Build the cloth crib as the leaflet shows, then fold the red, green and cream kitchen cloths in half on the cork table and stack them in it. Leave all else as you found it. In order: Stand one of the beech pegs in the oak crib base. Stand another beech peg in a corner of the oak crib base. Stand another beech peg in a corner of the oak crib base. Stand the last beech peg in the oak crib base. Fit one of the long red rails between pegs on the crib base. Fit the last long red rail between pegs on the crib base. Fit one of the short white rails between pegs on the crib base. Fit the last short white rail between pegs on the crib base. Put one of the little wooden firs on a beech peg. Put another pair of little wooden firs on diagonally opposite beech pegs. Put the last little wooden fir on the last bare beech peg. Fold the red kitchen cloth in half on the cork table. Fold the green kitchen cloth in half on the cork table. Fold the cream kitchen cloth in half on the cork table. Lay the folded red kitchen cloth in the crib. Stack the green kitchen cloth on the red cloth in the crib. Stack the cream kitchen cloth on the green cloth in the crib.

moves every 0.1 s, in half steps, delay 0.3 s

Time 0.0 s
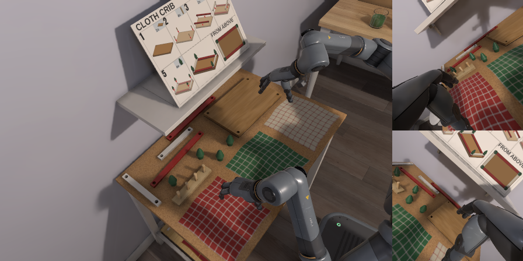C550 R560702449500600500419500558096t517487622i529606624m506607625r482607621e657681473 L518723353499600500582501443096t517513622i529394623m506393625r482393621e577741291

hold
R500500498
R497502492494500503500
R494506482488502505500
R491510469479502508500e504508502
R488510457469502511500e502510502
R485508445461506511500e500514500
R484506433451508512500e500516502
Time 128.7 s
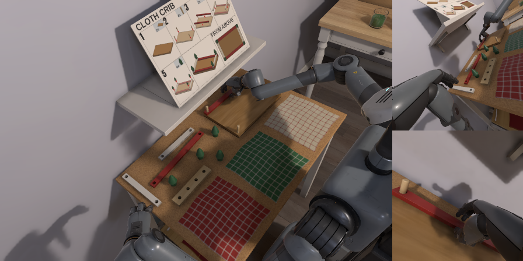C550 R523756507492599509440488579032t514548618i528596623m506597624r487538560e628691464 L441726334496597526516526405096t517513622i529394623m506393625r482393621e514737283

R498500500t509512495 L500500500
Rt508512495 L500502500500500500500
L498502500
Rt502508496
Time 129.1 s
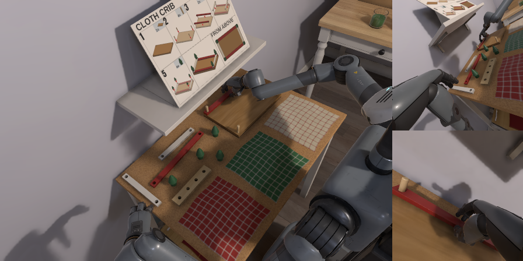C550 R524756507492599509440488579026t520553617i528596624m506594624r487538560e629691464 L441726335495596526515526405096t517513622i529394623m506393625r482393621e514737283

R492498499t498504497
Rt494500499m500498500
Rt491491504m500497500
R498498502t488482506
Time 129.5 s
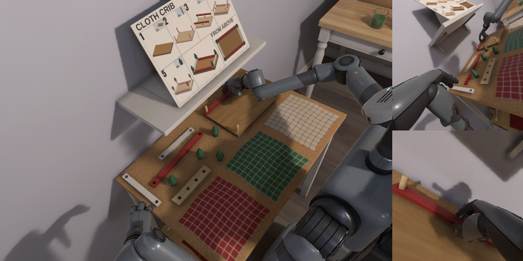C550 R524757507492599509440488579023t524556617i528595624m506595624r487538560e629691464 L441726335496596526515526405096t517513622i529394623m506393625r482393621e514737283

Rt491480506m500499500
Rt495479506m500501500
Rt503479505
R506510499t505483505 L500500504
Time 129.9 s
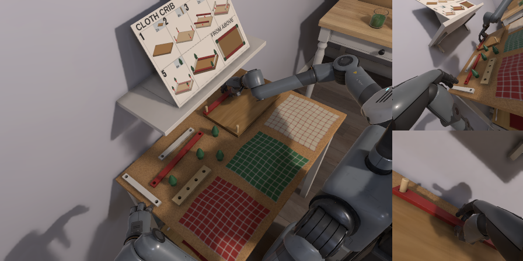C550 R523756507492599509440488579028t515549619i528595624m506593624r487538560e628691464 L441726334496596526515526405096t517513622i529394623m506393625r482393621e514737283

Rt506487504m500501500
Rt507492503
R499514494t506491503 L500500498
hold
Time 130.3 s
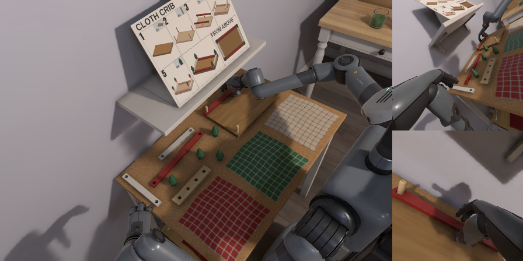C550 R523755508492599509440487579040t515538623i528595624m506593624r487538560e629690464 L441726334496596526515526405096t517513622i529394623m506393625r482393621e514737283

Rt503491502
Rt500491502
R495514492t498492502
R495512492t496492502 L498500500
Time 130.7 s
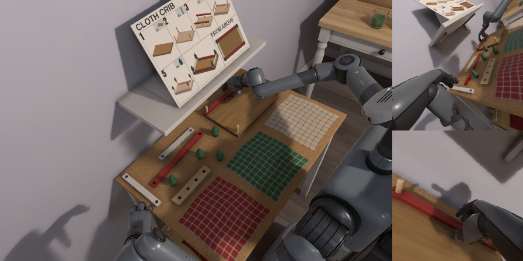C550 R524755509492599509441488579039t519539624i528595624m506594624r487538560e629690464 L442726335496596526515526405096t517513622i529394623m506393625r482393621e514737283

R499498492t496492501
R503484488
R506468477500498500500t500494501 L500500502
R505456459500494500500
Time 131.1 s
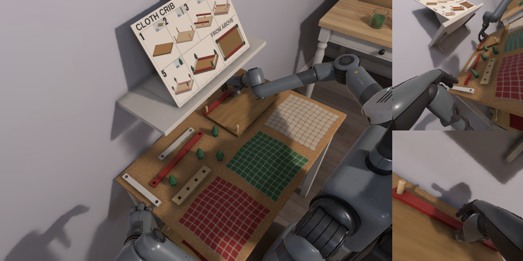C550 R523754508492599509440488579039t516539624i528595624m506594624r487538560e629690464 L441726334496596526515526405096t517513622i529394623m506393625r482393621e514737283

R502460436502490500500m500501500
R501470418502486500500
R498476412500486498500e514480501
R490480412500488498500e500482500
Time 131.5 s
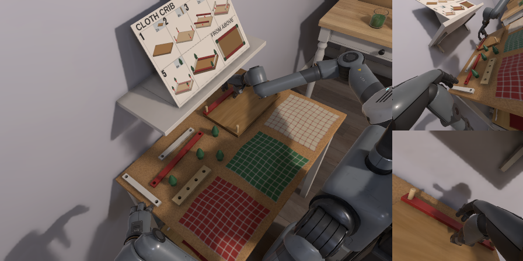C550 R524748501492599509438488577047t515531626i528595624m506594624r487538560e631687465 L441726334496596526515526405096t517513622i529394623m506393625r482393621e514737283

R469486416500492500500e476494500
R451496420500494500500
R439496425500496498500
R441500425498496498500
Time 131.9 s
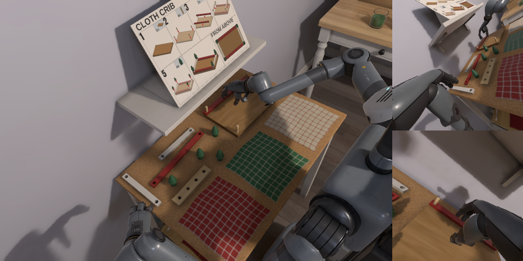C550 R522743483491599509431487571047t515531626i528595624m506595624r487538560e634684465 L441726334496596526515526405096t517513622i529394623m506393625r482393621e514737283

R441500425498496500500e433506490
R442498427500496500500e432504484
R441498425500494500500e436506479
R441498423e432506476
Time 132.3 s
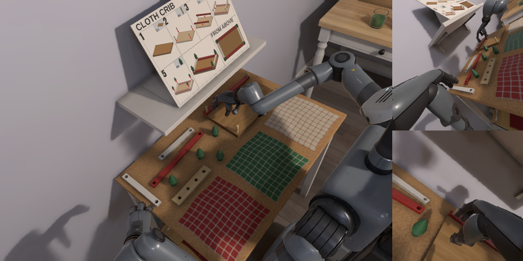C550 R508742464491599508429488569047t515531626i528595624m506595624r487538560e619686463 L441726335496596526515526405096t517513622i529394623m506393625r482393621e514738283

R441498425500496502500e431508472
R442498427500496500500e435504467
R438498429500496500500
R434500433500496500500
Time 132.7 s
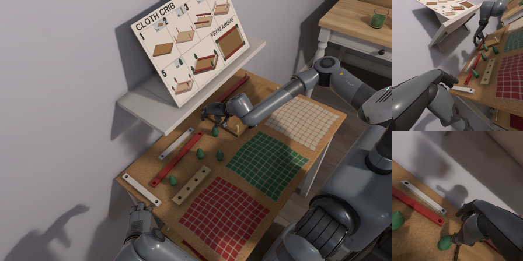C550 R497742450491599508427488567047t515531626i528595624m506595624r487538560e608687459 L441726335496596526515526405096t517513622i529394623m506393625r482393621e514737283

R430500438500496500500
R427500442500496500500e431502442
R425502442500496500500e432502434
R425504444500496500500e436504427
